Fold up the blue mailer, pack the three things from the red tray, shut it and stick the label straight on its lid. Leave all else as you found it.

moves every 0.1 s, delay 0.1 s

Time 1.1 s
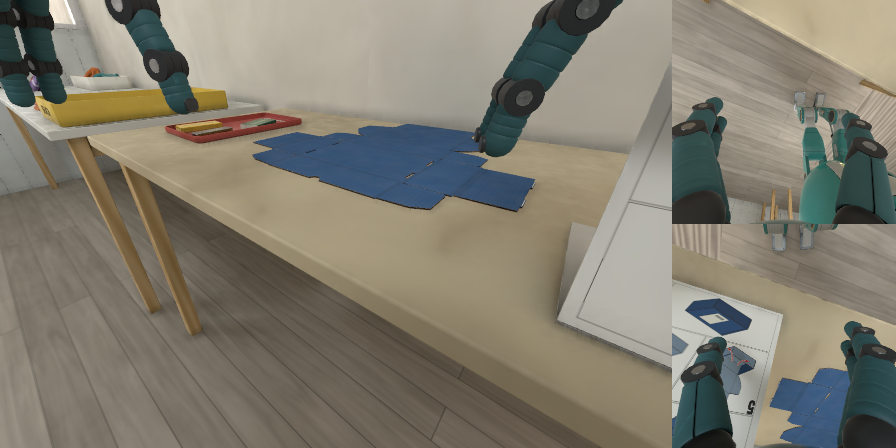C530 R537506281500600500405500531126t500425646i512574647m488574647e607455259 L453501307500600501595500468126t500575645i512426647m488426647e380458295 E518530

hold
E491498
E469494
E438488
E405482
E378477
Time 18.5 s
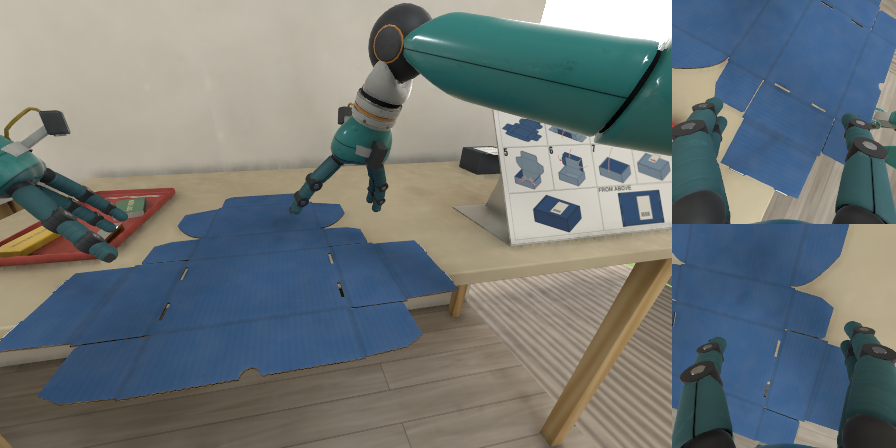C526 R499544354472592529588512547126t500425646i512574647m488574647e571503290 L421541329552582525557488419126t500575646i512426647m488426646e380495241 E489526

hold
hold
Re503496502
Re507487505
R500498501e510478508
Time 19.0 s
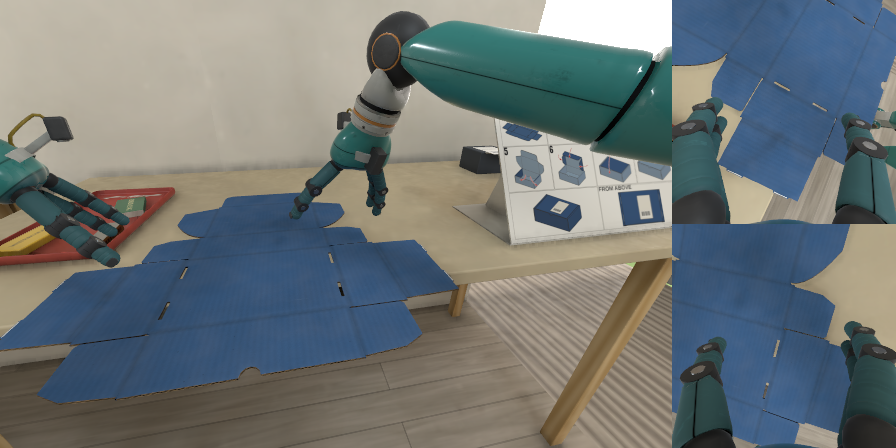C526 R499543354473592530588511547126t500425646i512574647m488574647e572500291 L421541329552582525557489419126t500575646i512426647m488426646e379494241 E489526

Re510474508
Re508474507
Re507474507
Re505474506
Re503474506
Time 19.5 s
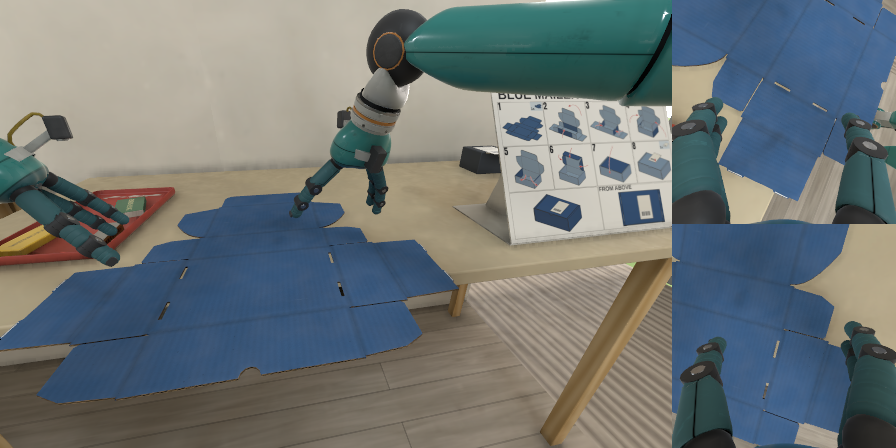C526 R499543354473592530588511547126t500425645i512574647m488574647e576486295 L421541329552582525557489419126t500575646i512426647m488426646e379494241 E489526

R500497501e502473505
Re500474505
R500499501500501500500e499479503
R500499500e499489501
hold
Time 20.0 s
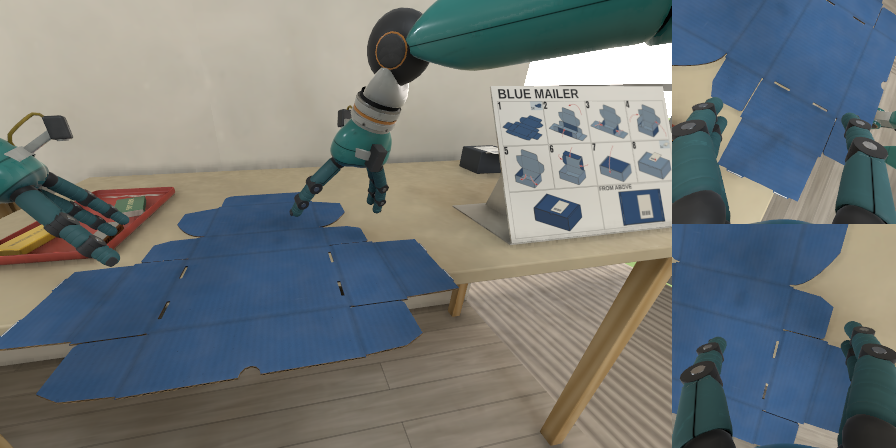C526 R499543355473592530588511546126t500425645i512574647m488574647e576475297 L421541329552582525557489419126t500575646i512426647m488426646e379494241 E489526

hold
L500500500
hold
R507500503502494505500t500508500i500492500m500492500 L511501497501500499500
R519500507506483512500t500512500i500488500m500488500 L533505492504501497500
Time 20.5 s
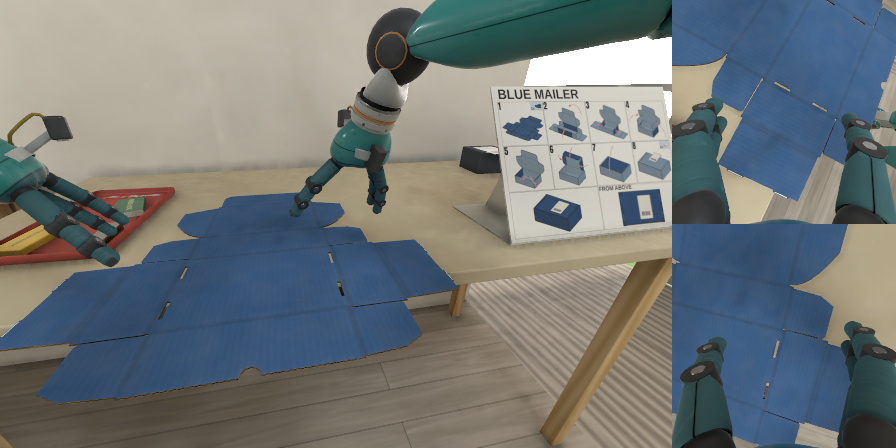C526 R500543355470591530586513549126t500427646i512572647m488572647e579475296 L423541329552581525557489419126t500575646i512426647m488426646e380495240 E489526

R528500509509477517500t500511500i500489500m500489500 L547508489505502495500
R528499510510477517500t500509499i500490499m500489499 L547508489505502495500
R525499511510479516500t500507500i500489500m500489500 L543507490505501496500
R523500511510479516500t500506500i500489500m500489500e515538483 L541508490505501495500
R524500510509478516500t500506500i500490500m500495500e502545485 L541508490505502495500
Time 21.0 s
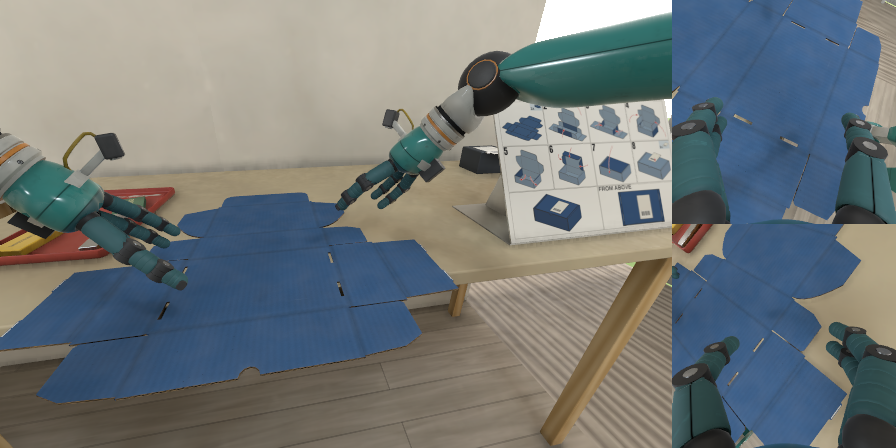C526 R513542360434571524554523581094t500442646i512553647m488553647e595489287 L447545323559574531554492416126t500575646i512426647m488426646e381503237 E489526

R524501508509479515500t500507500i500496500m500495500e489540491 L541508490505502496500
R521500508509481514500t500507500i500496500m500495500e480524499 L538509491506502496500
R518500507508482513500t500501500i500497500m500497500e472509508 L533510492506502497500
R511501504505487509500t500498500i500499500 L521517493506504499500
R504501502503494504500t500503500i500499500m500499500 L508522495507506501500
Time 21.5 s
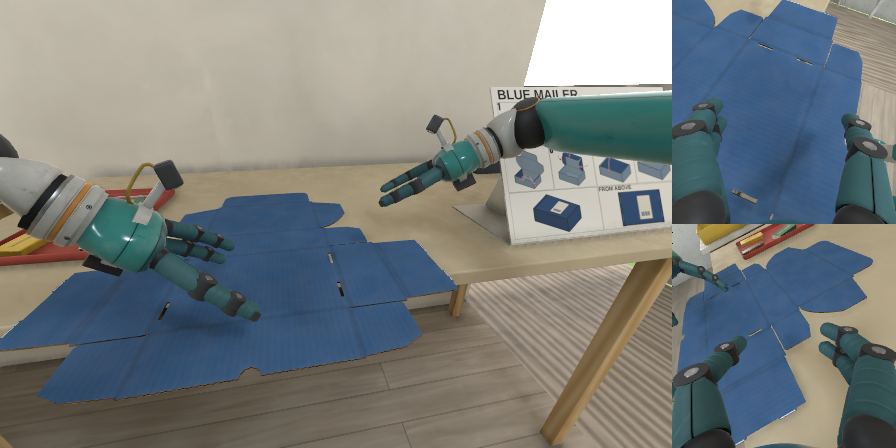C526 R523542363414550506519520596083t500447646i512547647m488548647e585500287 L465551319565568536550499413126t500575646i512426647m488426646e386511236 E489526

R501500501t500503500 L499520497509506503500
R501500500t500515499i500489499m500489499 L497514497511505505500
Rt500501500i500499500m500499500 L497509497513505505500
Rt500500499 L497508498514505505500
Rt500496500i500505500 L496509498515505506500
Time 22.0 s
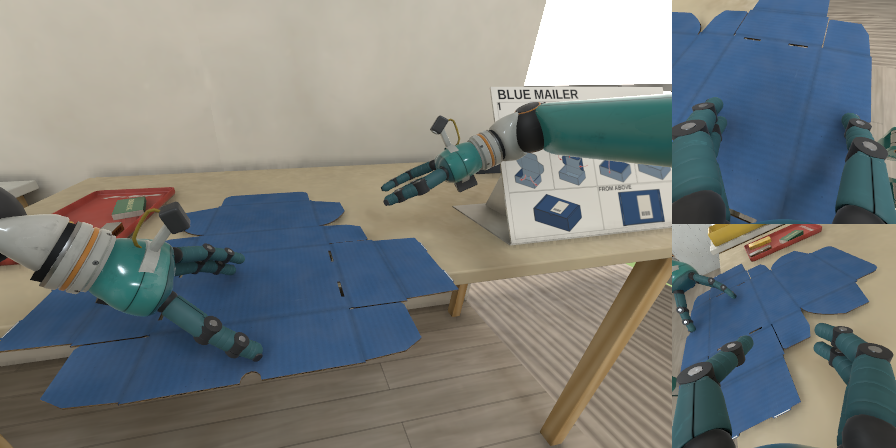C526 R523542364413550506517519597073t500454646i512544647m488544647e584500288 L464559317563564543539521411126t500575645i512426647m488426646e385515231 E489526

L497509498515505505500
L497509498514505505500
L497510498513504505500
L497508499509503504500
Lm500501501
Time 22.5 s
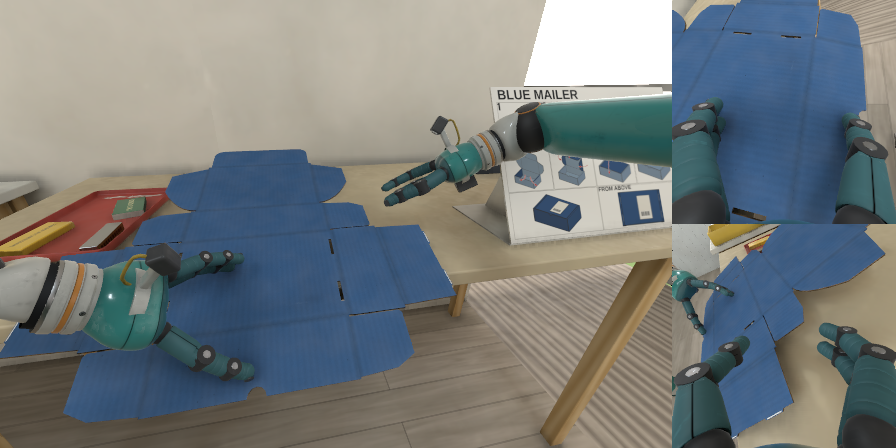C526 R523542364414550506517519597077t500452645i512546646m488546647e584500288 L463562316562558553529546416126t500575645i512426647m488424646e384518225 E489526

hold
Lm500503502
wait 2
Lm500503501
R500500502 Lm500504501
hold
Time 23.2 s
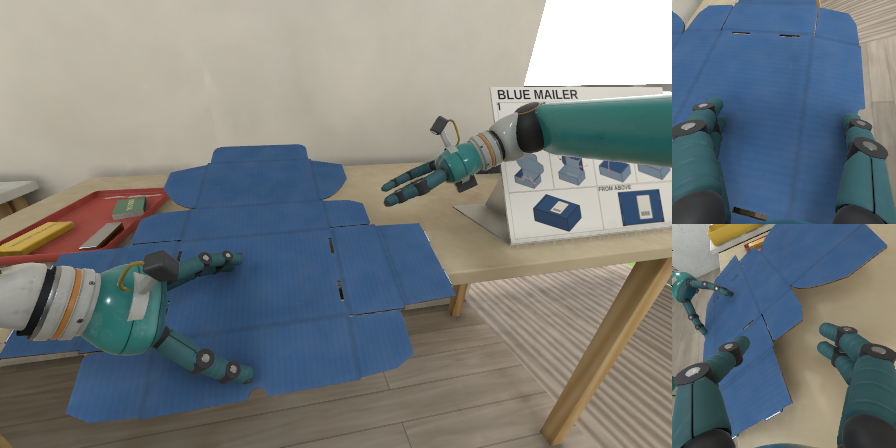C526 R523542364414550506518519597077t500452645i512546646m488546647e584500288 L463562316562557554529546416126t500576645i512426647m488425646e384518225 E489526

hold
Lt500499501m500504502
hold
R496505499501500500500 Lt500498501m500505502
R489517494504500501500
R483526489506500501500 Lt500498500
R478523488506500501500 Lm500505502
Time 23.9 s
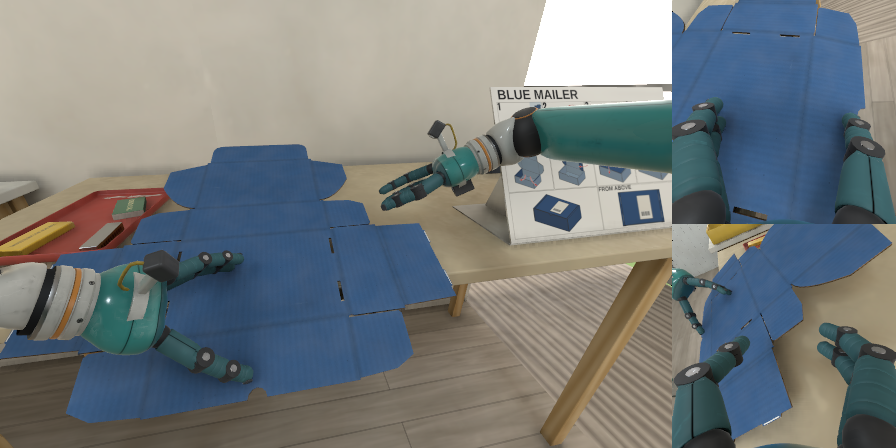C526 R520546362413549508517515597077t500452645i512546646m488546647e585505285 L463562316562558553529546416126t500576646i512426647m488425646e384518225 E489526

R476512489504500500500 Lm500506502
R475503490503499499500
R477494490505498499500
R482482490508497497500 Lm500506502
R488475489510496496500e518490499
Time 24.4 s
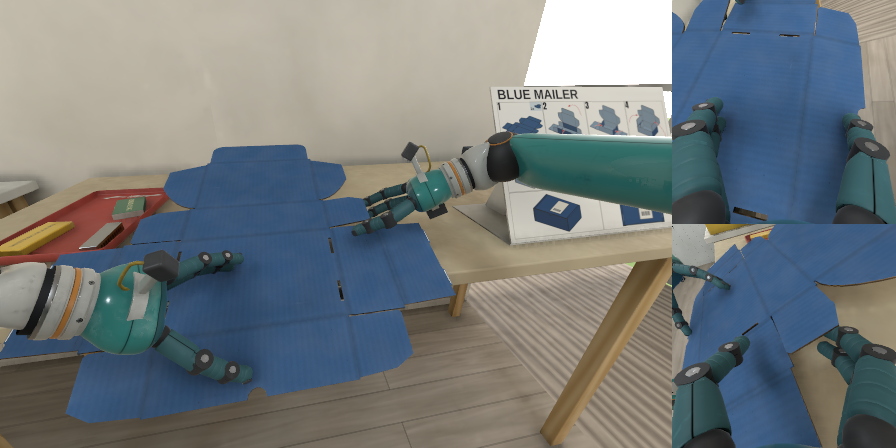C526 R508549356414549511515506599077t500452645i512547646m488546647e587509282 L463562316562558554529547416126t500576645i512426647m488425646e384518225 E489526

R486472488509495497500
R480477488507496497500 Lm500507502
R473484490505497496500 Lm500507503
R469491492503498494500 Lt500497501
R466498494501499492500i500498501 Lm500507503
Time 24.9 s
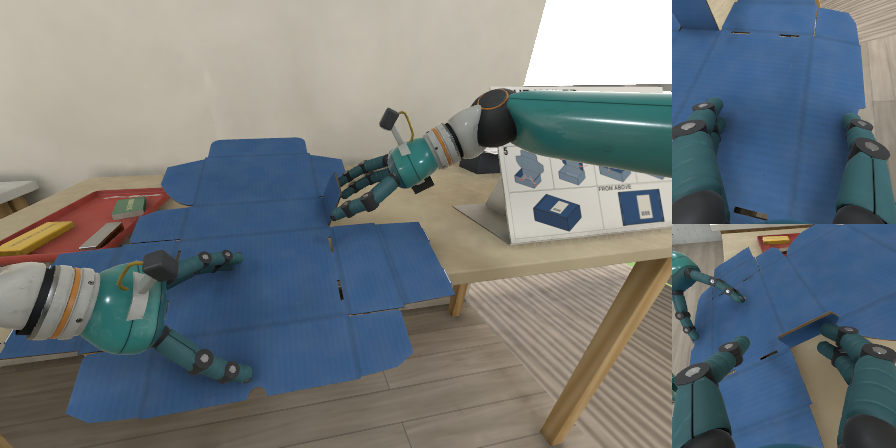C526 R497537350417554512509491599077t500452645i512547646m488546647e589503284 L463562317562557554529547417126t500576645i512426647m488425646e384518225 E489526

R467507497499501489500 Lt500497502m500508503
R469514500499501486500
R482511502499501489500
R508500502500500500500i500500499
R530492503500500510500
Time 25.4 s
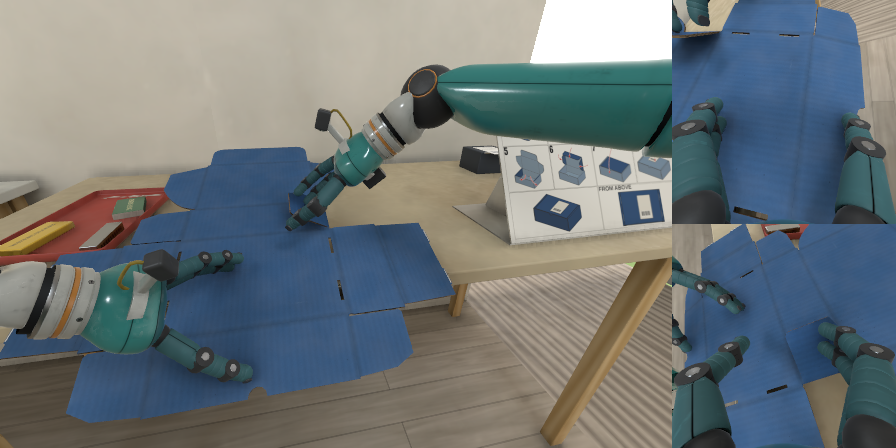C526 R484541349428568512508491599077t500452645i512545647m488546647e581499289 L463562317562558553529546416126t500575646i512426647m488426647e384517225 E489526

R538492506500500514500
R534498512498501514500i500501500
R529510519496502513500 Lm500508503
R521519521494504511500 Lt500498500
R507526517492505508500
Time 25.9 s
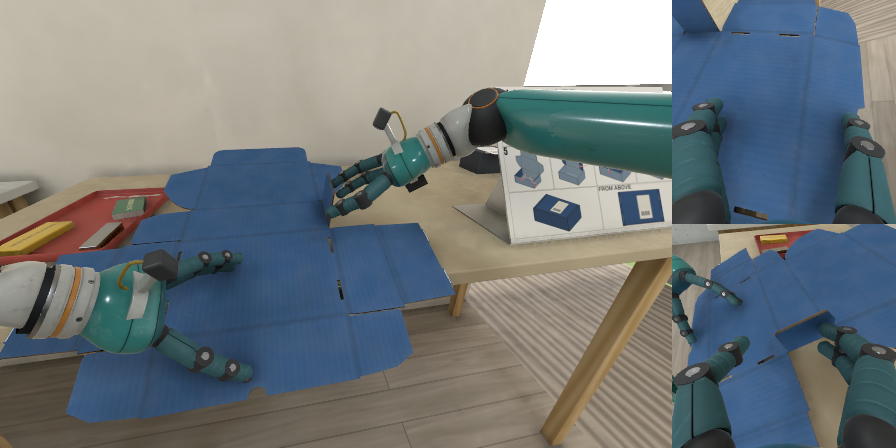C526 R501541355414550512512497599077t500452645i512546646m488546647e586507283 L463562317562558553529546416126t500575646i512426647m488426647e384517225 E489526

R494527512492505505500
R483522507493504503500e476505505
R477515502495503502500e480502504
R474508499498502502500
R476503498
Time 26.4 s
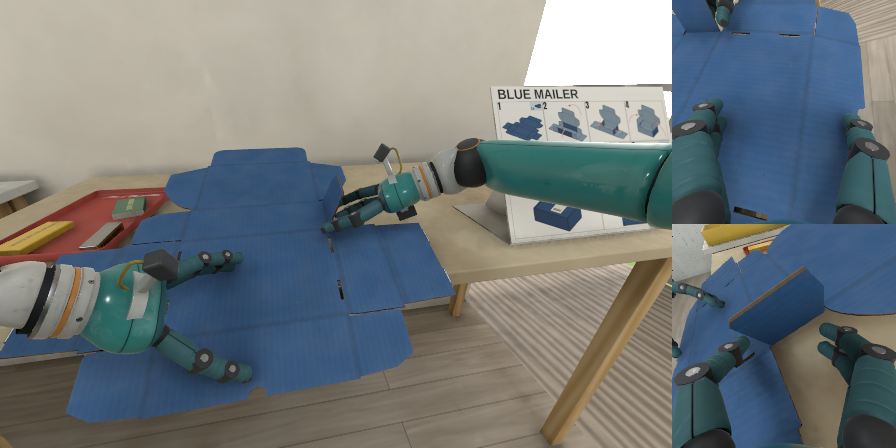C526 R495551359411544513519510598077t500452645i512546646m488546647e574511285 L463562317562558553529546416126t500576645i512426647m488426647e384517225 E489526

R487501499500500500500
hold
Lt500497502
hold
R499502501499500500500 L500503501496499499500
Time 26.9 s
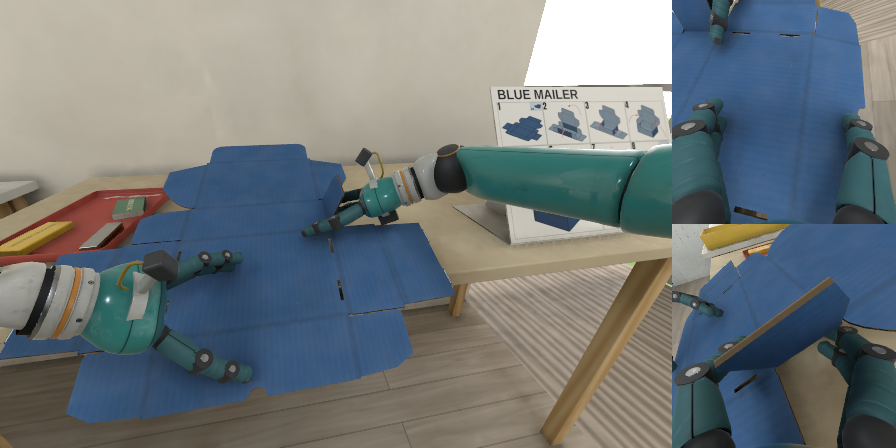C526 R490552358411543513519510598077t500452645i512547646m488546647e572511285 L463562317562558554529547416126t500575646i512426647m488426647e384518225 E489526

R499506502496500499500 L502500502490496496500t500497501
R499507503494500499500 L504498503485493493500
R499506503494500499500 L504497503482493493500m500507502
L504497503481493493500
L504498503480493493500
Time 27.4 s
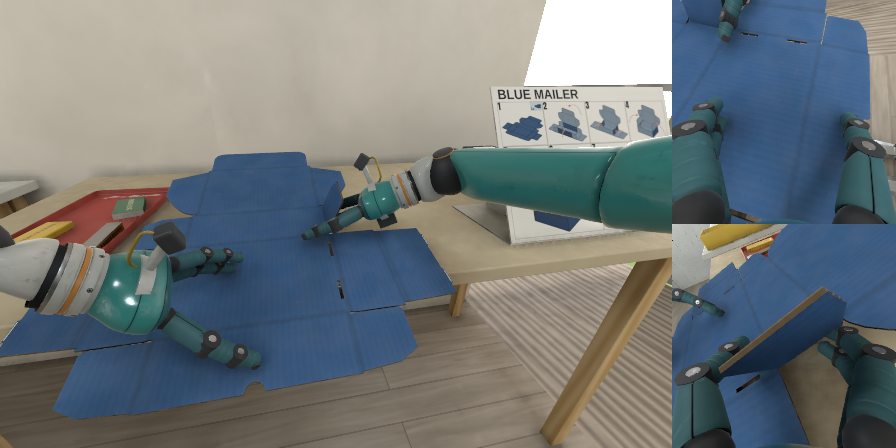C526 R490555359411545509519518597078t500452645i512548647m488546647e568509287 L465559318563563546541524412126t500573646i512426647m488427647e386516230 E489526

Ri500498500 L503500503480493493500t500502499
L503504504481493493500m500506502
R499500499504498500500i500497500 L503507503483494493500
R499500495511496499500 L501510501487496495500
R499500490517495499500i500496500 L500510498
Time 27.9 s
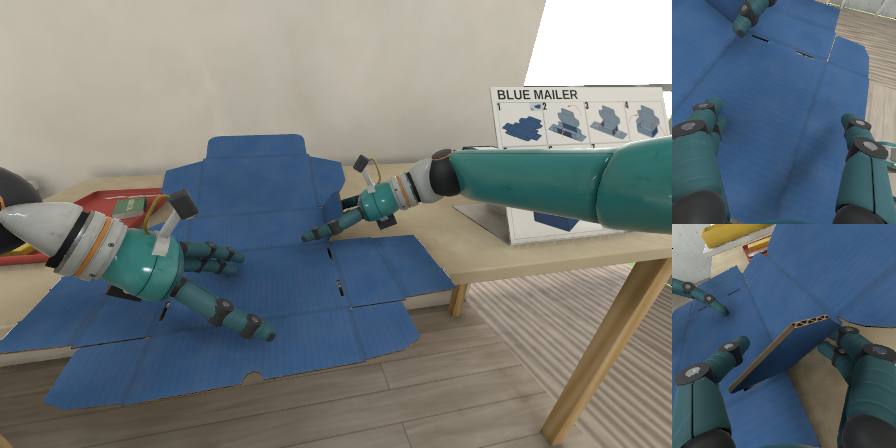C526 R490555358411545509516512598078t500452645i512549647m488546647e569510286 L466556320564566539552501414126t500575646i512426647m488426646e388515235 E489526

R499500487519494499500 L500510497
R498501485516494499500i500493500 Lm500507503
R496502481512495500500
R497505478510497500500i500491501
R496508476508497499500i500489501
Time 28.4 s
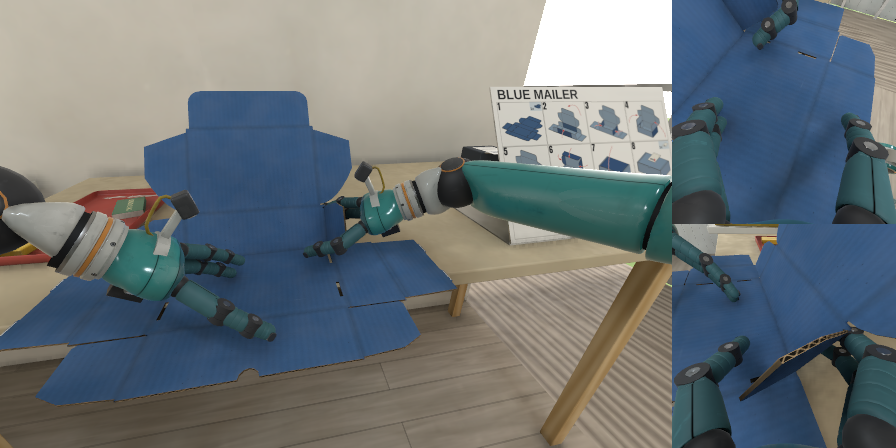C526 R490555350411543515509486599080t500452645i512552646m488546647e579517279 L466557320564566539552500415126t500575645i512426647m488426646e388515235 E489526

R496511479507497499500i500487501
R496515487507497499500i500486501
R496518494506496499500i500486501 L500505499
R497517497505497498500t500499500i500491501e495503499 L500498499m500506503
R498519497504498497500t500503500i500495501m500496500e497503499 L500488500
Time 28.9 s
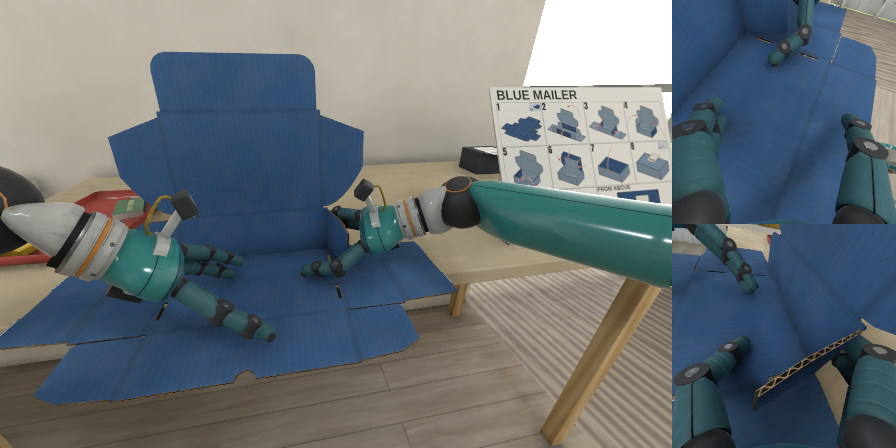C526 R488558346410540515505476597077t500453645i512546646m488546647e580520276 L466556319564567538552498415126t500575645i512426647m488426647e388515235 E489526

Rt500506500i500494500m500494500 L500475501
Rt500504501i500495500m500495500 L500472502m500498499
Rt500502501i500496500m500498500 L500483501m500495498
Rt500500501i500498500m500499500
Rt500499501m500501500
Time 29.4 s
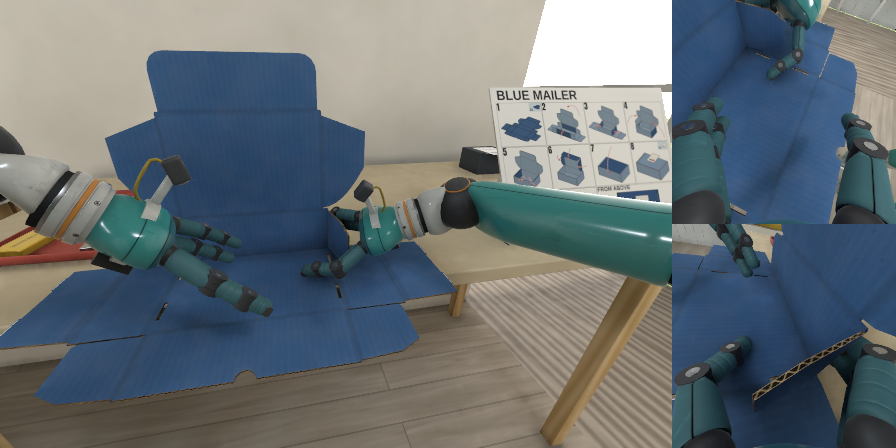C526 R488558345409540513504476597074t500455645i512548646m488544647e580520276 L466547319565567536552495415126t500575645i512426647m488428648e386511237 E489526

Rt500498501i500498501
Lm500499499
Rt500497501i500498501
Rm500501500 L499500504
L498500504
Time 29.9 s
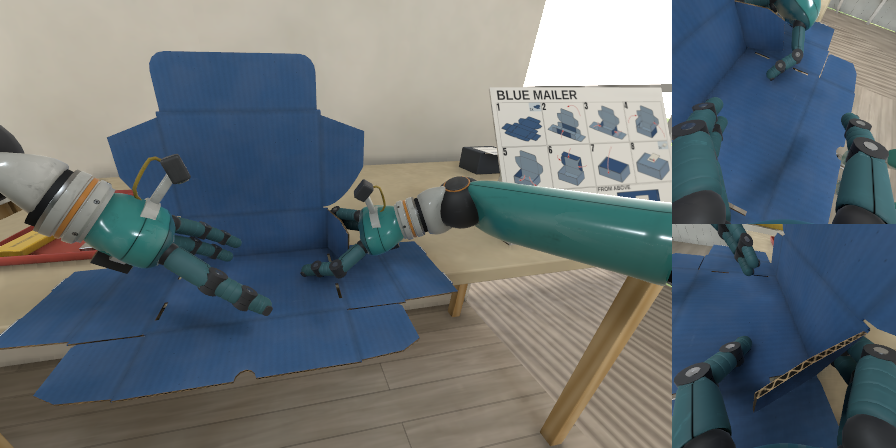C526 R488558345409540513504476597076t500455645i512550646m488545647e580520277 L466547319565567536552495415126t500575645i512426647m488426647e386511237 E489526

L499500503
hold
hold
Rt500497501 L501501498501500500500t500499500i500501500m500501500
L510501482503499498500t500491500i500509500m500510500
L519501464505498495500t500488500i500512500m500512500
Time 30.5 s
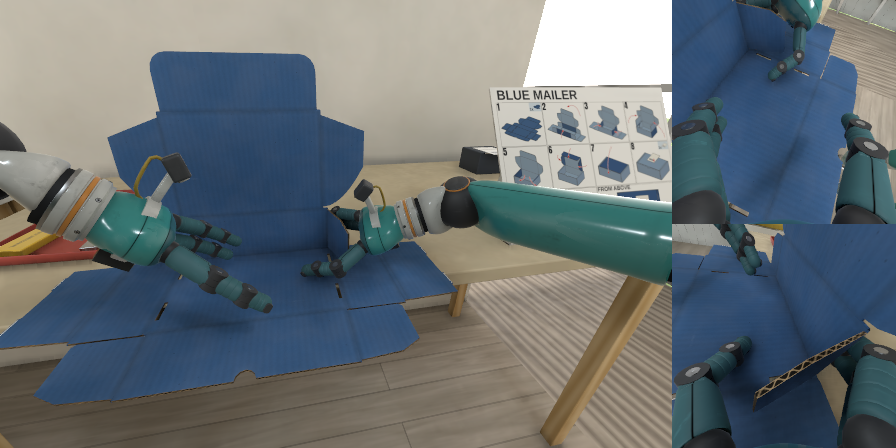C526 R488558345409540513504476597076t500455645i512550646m488545647e580520276 L467547318565566537552496415126t500574646i512427647m488427647e385512235 E489526

Ri500497500 L524501454506498493500t500489500i500511500m500512500e494522463
L525501453507498493500t500495500i500499500m500499500e499526460
L525501455507498493500t500494502i500505501m500505501e504528459
L524503456507498492500t500503500i500503500m500503500
L521510459507497491500t500500499i500503499m500504499
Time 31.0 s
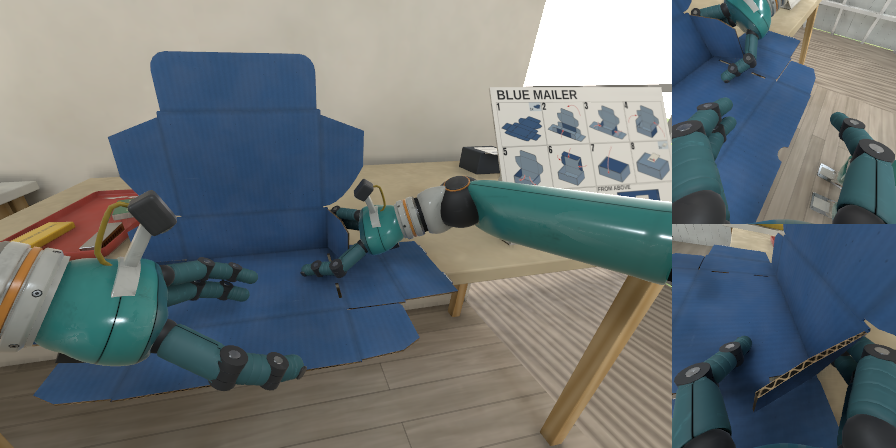C526 R488558345409540513504477597076t500455645i512550646m488545647e580520277 L480547294570553547555500417105t500561647i512438647m488439647e385525213 E489526

L517518464507496490500t500499498i500502499m500502499
L515524470507495489500t500494500i500504500m500504500
L514529478507495490500t500480501i500516501m500515501
L511534492506497493500t500497501i500503501m500503501
L508534506504498495500t500504499i500497499m500496499
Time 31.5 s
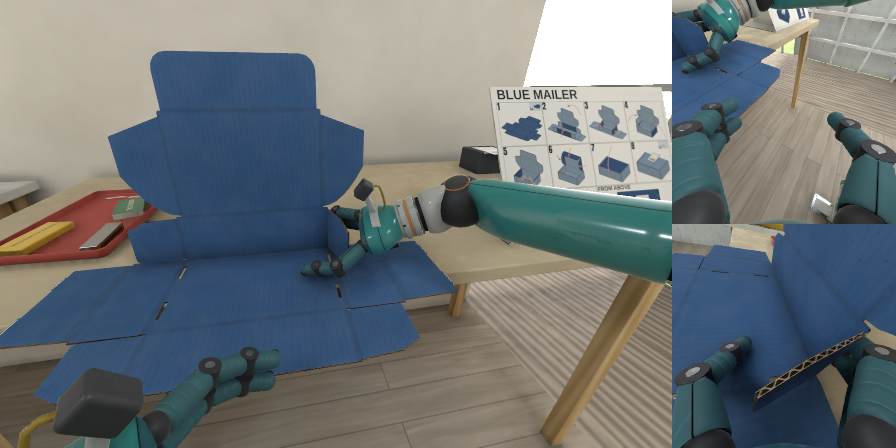C526 R488558345409540513504476597076t500455645i512550646m488545647e580520277 L490559277574534558562501421085t500551647i512449647m488449647e394536191 E489526

L504529518502499496500i500492499m500492499
L501522523501499498500
L498505524
L497490520500500500500
L498477511m500499500
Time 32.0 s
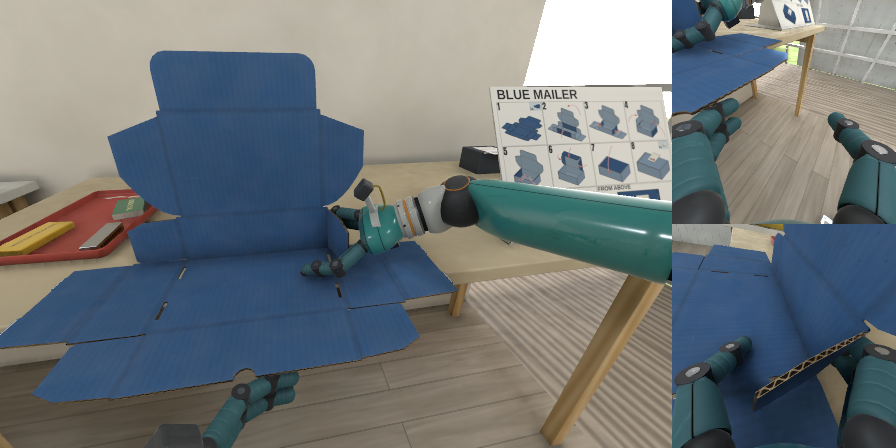C526 R488558345409540513504476597076t500455645i512550646m488545647e580520277 L491568287574528561563501422099t500559645i512443647m488443646e395536201 E489526

L499469504
L499466505499500501500
L499466510499499503500i500498500
L498470518498498503500
L497474524498497504500
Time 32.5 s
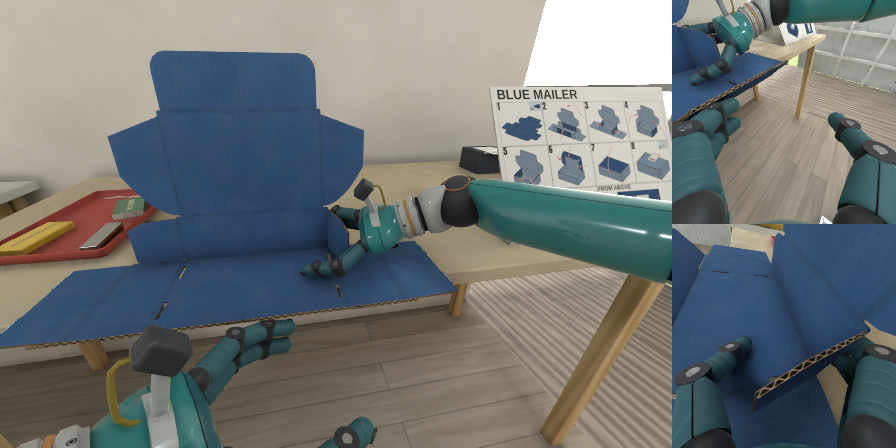C526 R488558345409540513504476597076t500455645i512550646m488545647e580520277 L491552290573530561564500423099t500559645i512444647m488442647e397537201 E489526

L497481529497497505500i500496499
L496489534495497507500i500495499
L495497536492497509500i500494499
L496502537491496510500i500493499
L496510535491496510500i500493499
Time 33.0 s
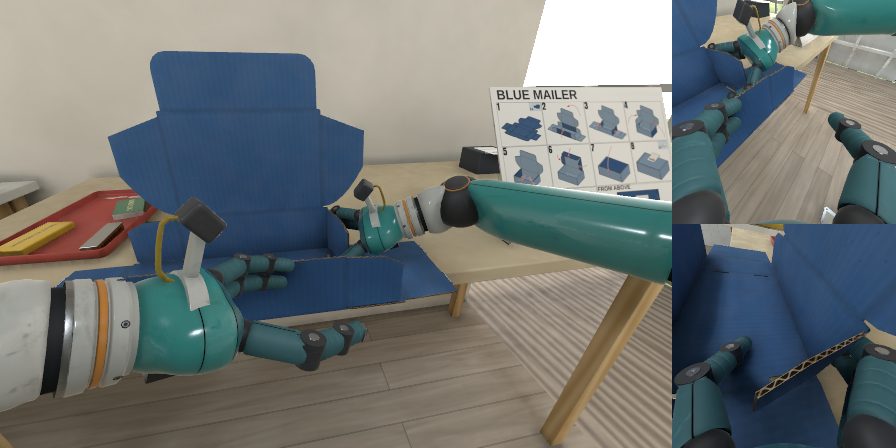C526 R488558345409540513504476597076t500455645i512550646m488545647e580520277 L489545306565544562568500427098t500559645i512444647m488444647e403536219 E489526

L496513531491496509500i500494499
L496501513493498507500i500500499m500494500
L496484494495501505500i500503500m500491499
L495475484496502504500m500490499
L495475484497502504500m500491499
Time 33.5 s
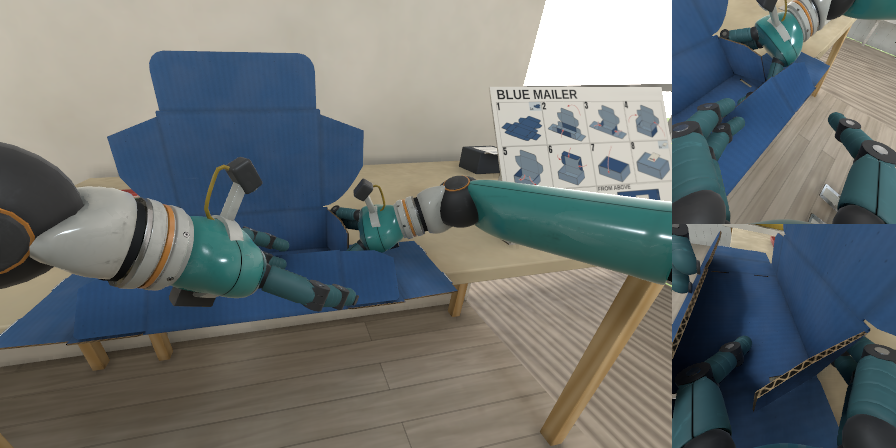C526 R488558345409540513504476597076t500455645i512550646m488545647e580520277 L487542312557559558571501430099t500559645i512440646m488445647e403532229 E489526

L497485491m500493499
L499497497498501501500m500499499
Lm500503500
hold
Lm500503500
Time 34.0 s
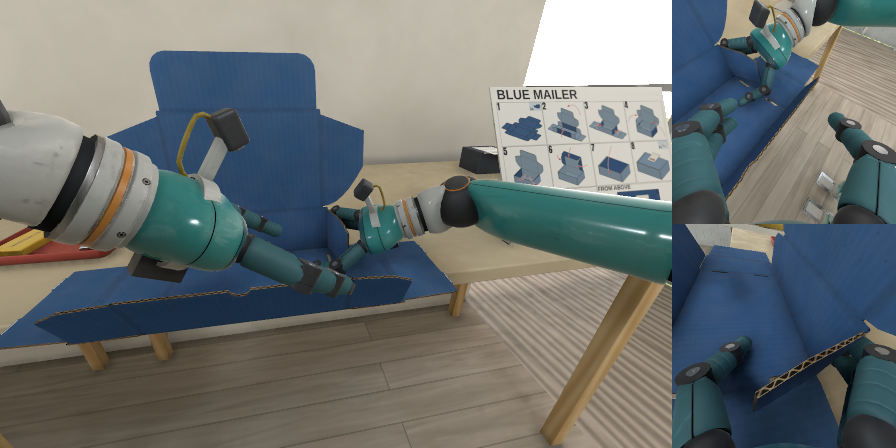C526 R488558345409540513504476597076t500455645i512550646m488545647e580520277 L486536308556562555570501428101t500559645i512441646m488440646e402530231 E489526

Lm500502500
hold
L499502501
hold
hold
hold
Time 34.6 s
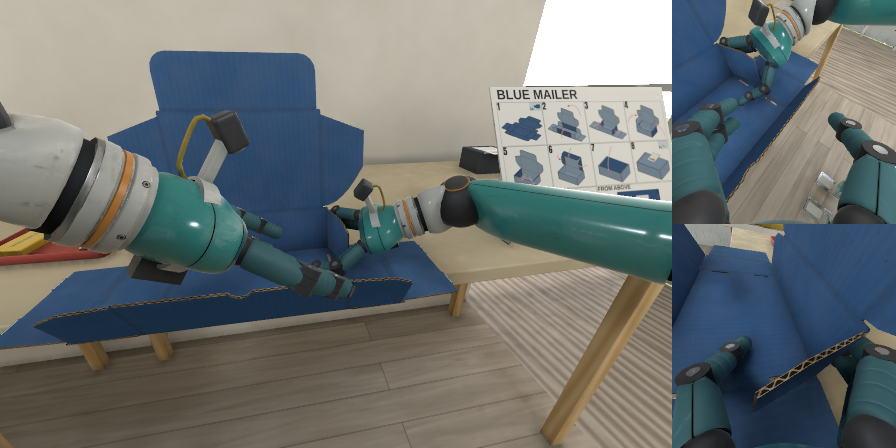C526 R488558345409540513504476597076t500455645i512550646m488545647e580520277 L486536308556562555570501428100t500559645i512441646m488442646e402530231 E489526

L474496506499500501500t500492500i500510500m500510500
L448492510497500502500t500488500i500513500m500514500
L437490511497500503500i500513500m500513500
L439491511497500503500t500493500i500506500m500506500
L439490511497501503500t500496500i500504500m500504500e470474489
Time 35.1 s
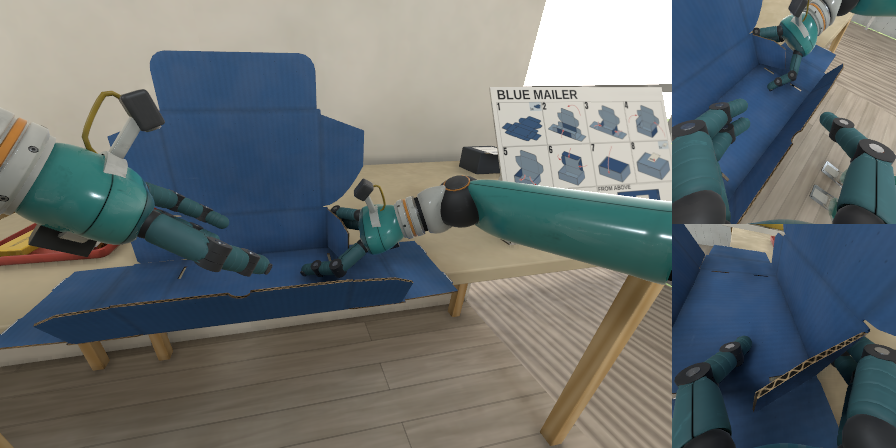C526 R488558345409540513504476597076t500455645i512550646m488545647e580520277 L462532312553566553570501428076t500548645i512455646m488455646e386519227 E489526

L439490512497501503500t500501500i500501500m500502500e475475490
L440495516497500503500t500498500i500509500m500509500e480477492
L443499520497501503500t500500501i500502500m500501500e487481498
L449508527498502502500t500493500i500506500m500505500
L456515533499502500500t500498500i500497500m500497500
